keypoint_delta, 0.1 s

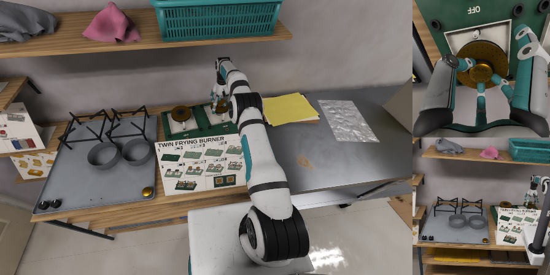R 88 743 812, 0 100 0, -69 0 72, 42, tips 0 -31 146, 89 -29 145, 17 23 146, -17 23 146, -90 -29 145. Base. Camera 896, 0 81 59, 100 0 0

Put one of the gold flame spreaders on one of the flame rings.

R500499500503500496497501503t500499500i500500500m500501500r500501500l500500500 B500500500
